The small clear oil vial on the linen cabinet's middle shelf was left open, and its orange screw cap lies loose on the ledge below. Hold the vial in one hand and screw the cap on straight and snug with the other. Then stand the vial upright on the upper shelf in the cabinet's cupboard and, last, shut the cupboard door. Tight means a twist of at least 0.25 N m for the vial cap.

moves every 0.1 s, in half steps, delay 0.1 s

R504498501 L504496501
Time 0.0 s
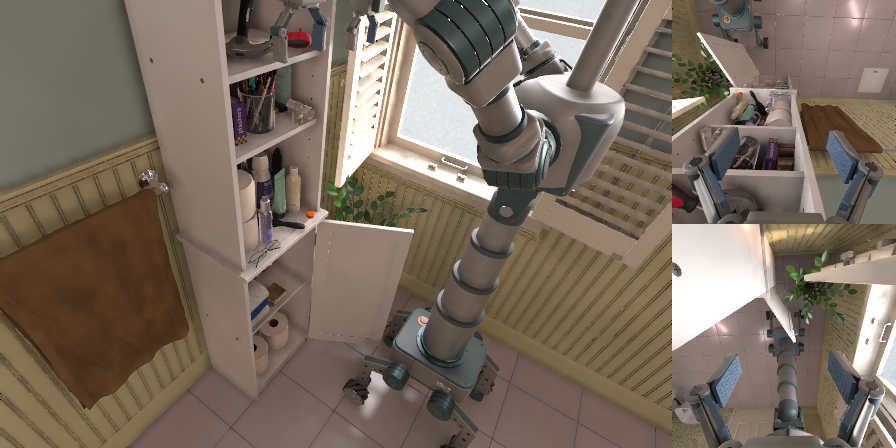C540 R526567526501600500557500582096e604527539 L491549429501600500444500417096e544520375

E491498
E469494
E447490
E439489
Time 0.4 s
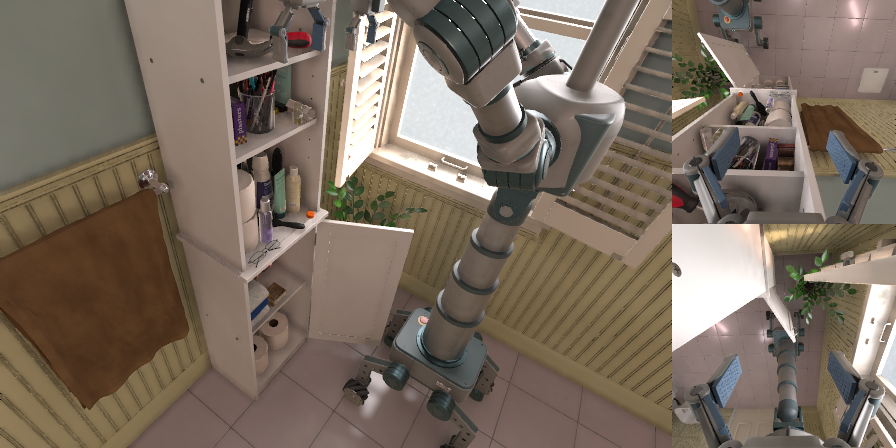C540 R526567526501600500557500582096e604527539 L491549429501600500444500417096e544520375

E452492
hold
hold
hold
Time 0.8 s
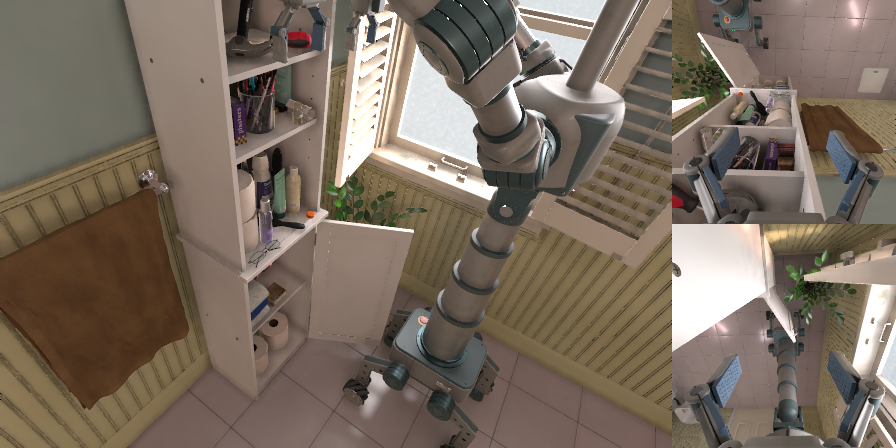C540 R526567526501600500557500582096e604527539 L491549429501600500444500417096e544520375

hold
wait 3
B493501499
B479503496
B464506493
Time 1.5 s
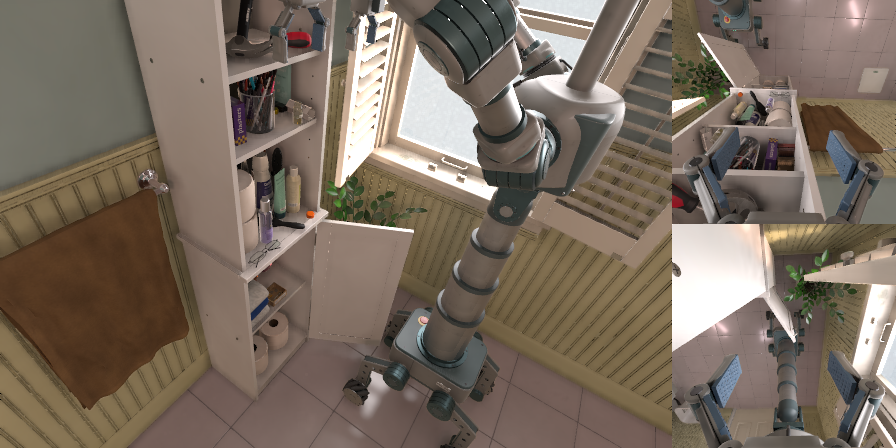C540 R527568525501600499557500582096e607527536 L492550429501600499443500418096e547520372

B454508491
B452509491
B457508492
B470505494
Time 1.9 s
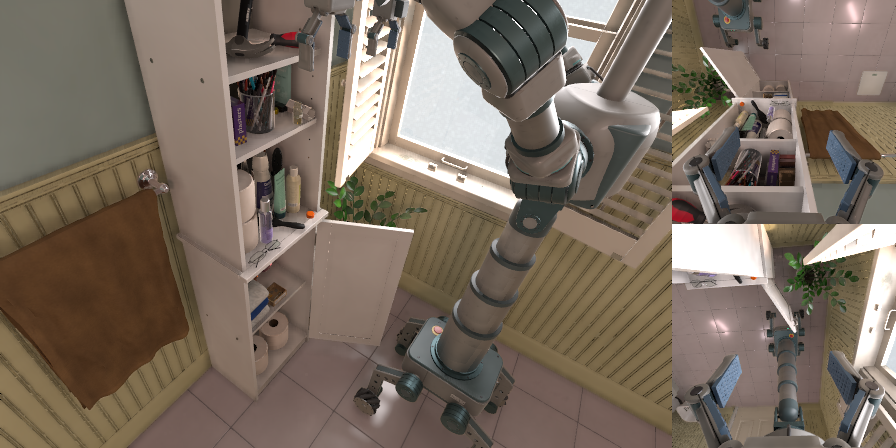C540 R545566513500600500559500581096e623527523 L507548417500600500441500419096e559520360

R489506513 B486502497
B498506499
B502515497
B502527493
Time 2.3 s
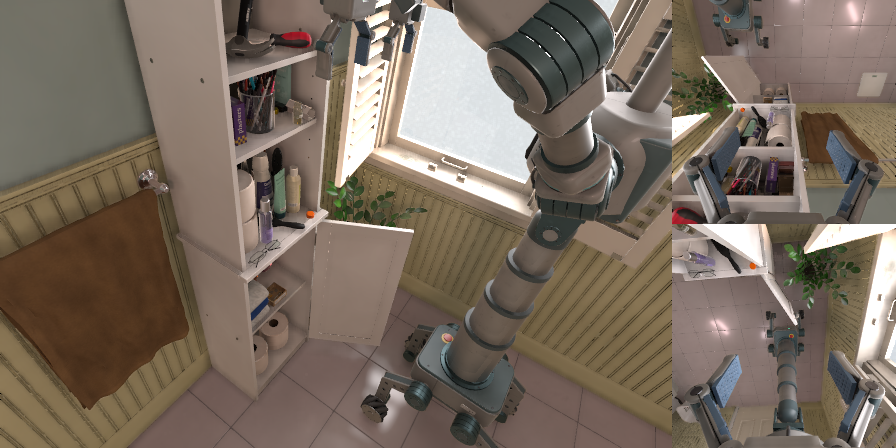C540 R546568511501600499560500580096e625528519 L508549416501600499440500420096e558520358

B501539491
B500549489
B499557487
B500562485
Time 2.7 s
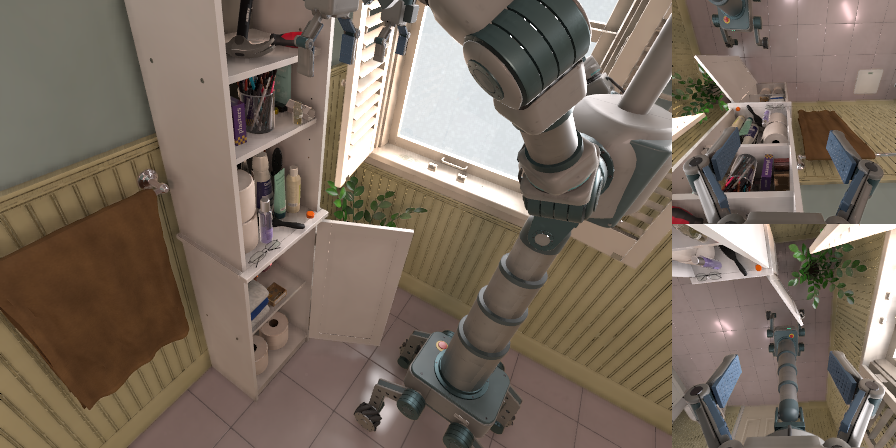C540 R539567498500600499562500578096e615528502 L497548404500600499438499422096e544521344

B500565484
B500565484
B500564485
B501562485
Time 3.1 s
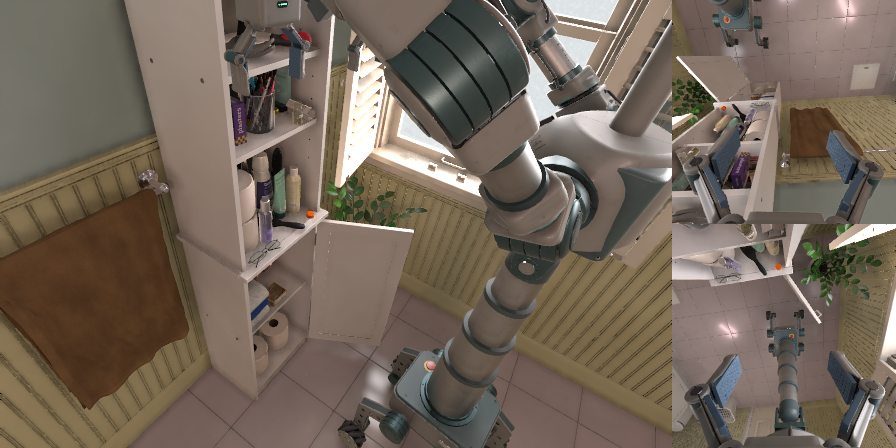C540 R522567479501600500566499575096e602527482 L476550387501600500434501425096e523520327

B501558486
B500551488
B500544490
B500535492
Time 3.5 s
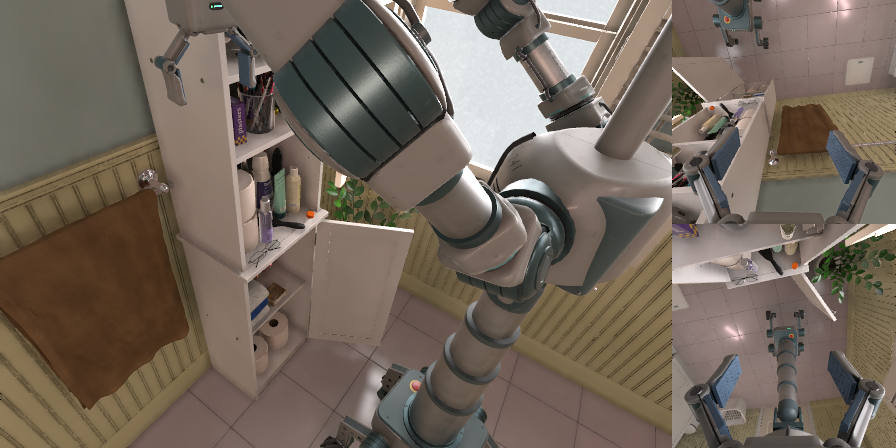C540 R511567467501600500569499573096e591527467 L462549376501600500432501427096e506520314

B500524494
B499512497
hold
hold
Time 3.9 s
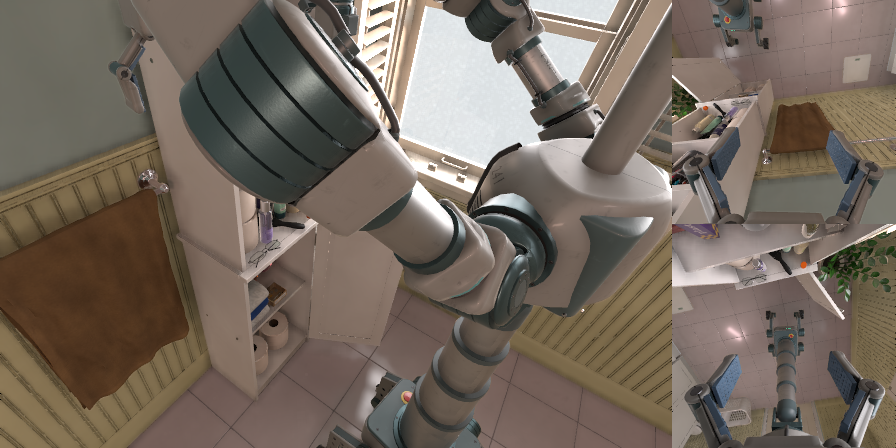C540 R506567461501600500570499572096e589527463 L456550372501600500431501428096e501519311

hold
hold
hold
hold
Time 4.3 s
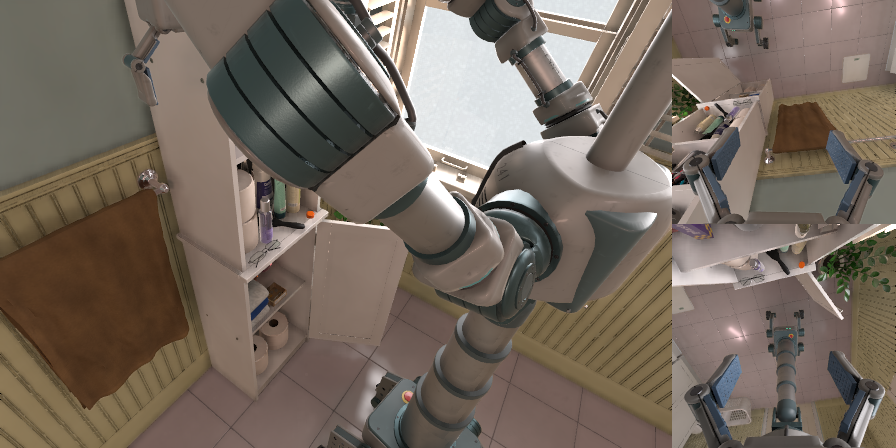C540 R509567464500600499570500572096e588527463 L459548375500600499431500428096e501520311

hold
hold
hold
R507498502 L507496502 B500500500
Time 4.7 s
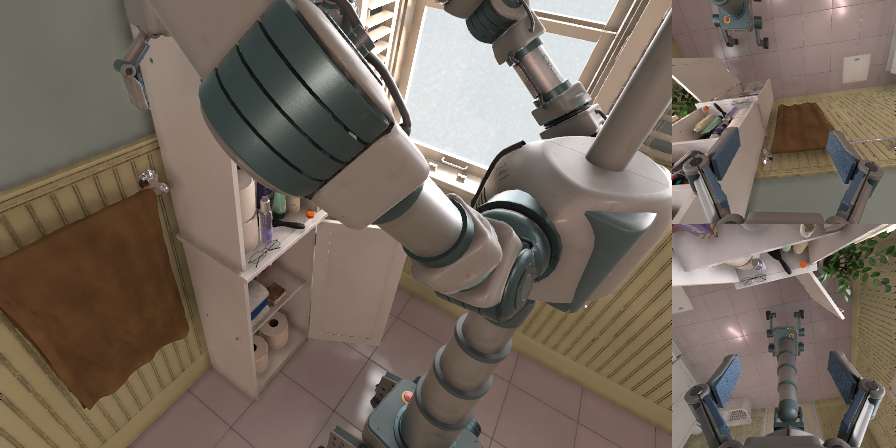C540 R507567462501600500570499572096e587527461 L456549372501600500431500428096e500520310

R508500503 L507498504
R507506502e487532510 L506506503e497510506
R504518501e484554518 L506516500e497522506
R504530501e483566517 L504526501e497534506
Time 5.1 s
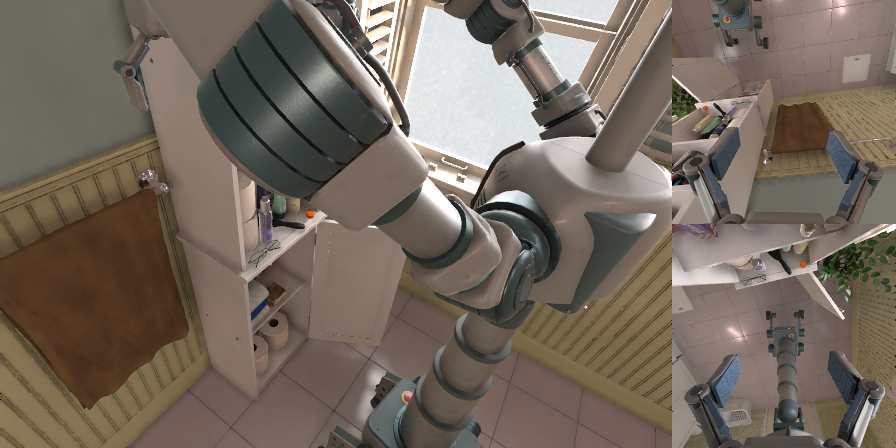C540 R508569462501600500569500572096e586533464 L457551372501600500431500428096e500522310

R503536500e484568512 L503536500e497540506
R503544500e484574512 L503544500e494546503
R504552499e486576517 L504550499e494548500
R506548500e486570511 L504546499e494546503
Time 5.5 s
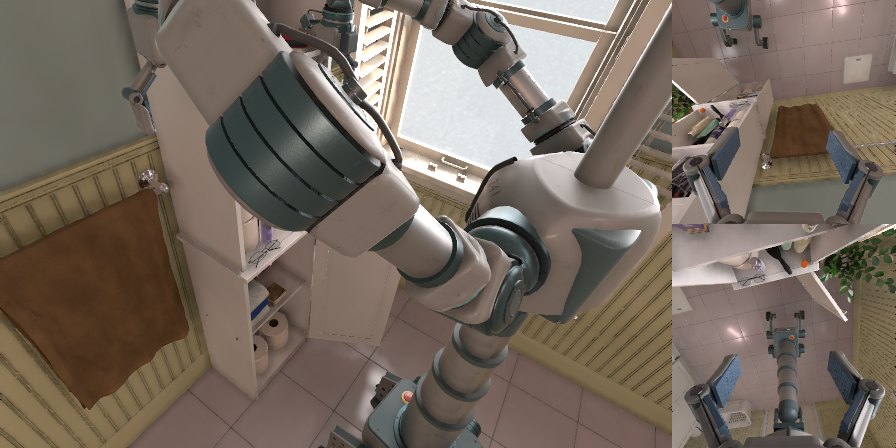C540 R507578462501600500570500572096e584547469 L457560373501600499431500428096e500531309

R506542500e486564505 L504542499e496546504
R504540499e486562503 L504540501e496544507
R504542499e486560503 L504540501e494544506
R503542500e487558504 L503540500e494544506
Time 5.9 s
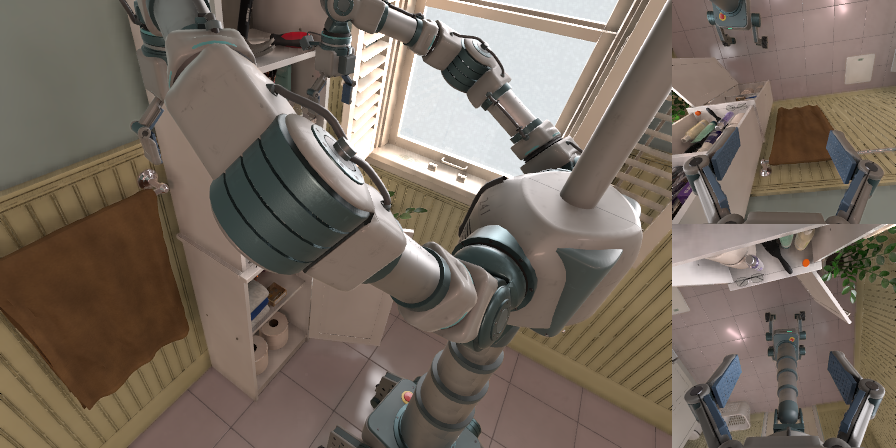C540 R507588462501600500570500572096e583561471 L457570373501600499431500428096e500541309

R504538501e487556501 L503538500e494544506
R503540500e486558503 L503538500e494544506
R504538499e486556503 L506536500e494542506
R504540499e487556504 L506538500e494542506
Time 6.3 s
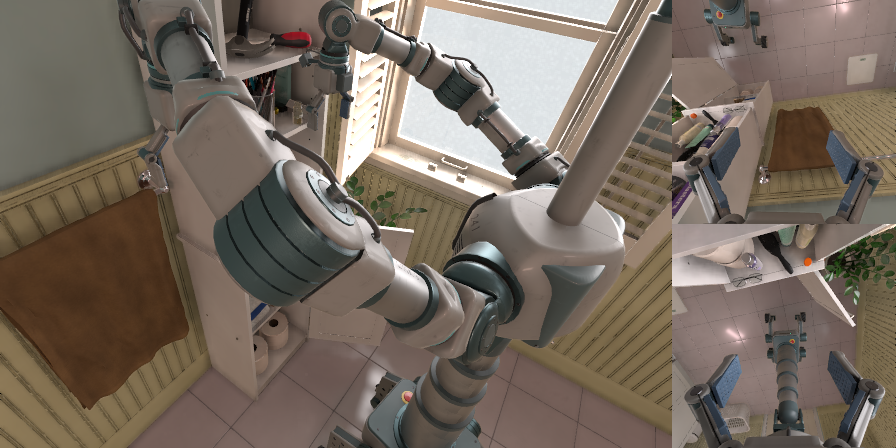C540 R507599462501600500570499572096e581573472 L456580373501600500431500428096e499550309

R504540501e487558504 L503540500499500499500e493544507
R504538501e487556504 L503538500e493544507
R503538500e487554504 L504536501e493542504
R504536499e489550503 L506534500e494540503
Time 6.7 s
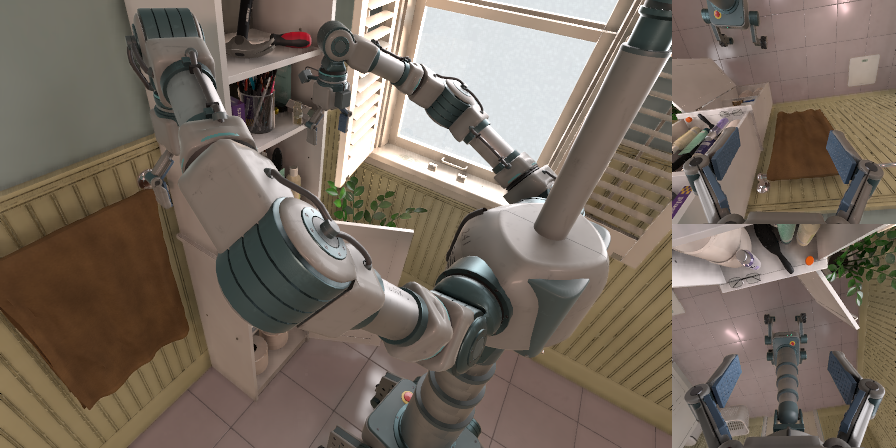C540 R507608462501600500570500572096e580584474 L456590373501600499431500428096e498559309

R506536500e489548503 L504534499e496540504
R506536500e489550503 L503536500e493544504
R503538500e490548504 L503538500e493544504
R503536500e491542503 L503536500e494542503
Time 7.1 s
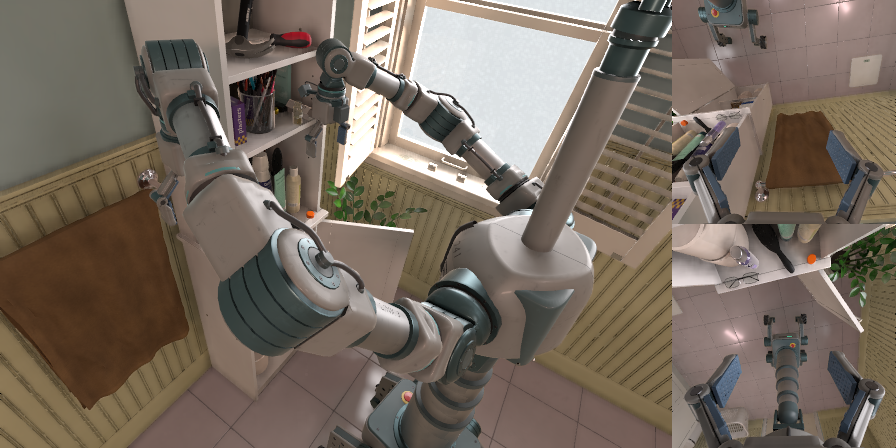C540 R507615462501600500570499572096e579595476 L456597373501600499431500428096e498568309

R504536499e493540504 L506534500e494542503
R507534499e493540504 L507532499e494542503
R506528500e491536503 L504528499e496542504
R506518500e492530500 L504520499501500501500e496536507
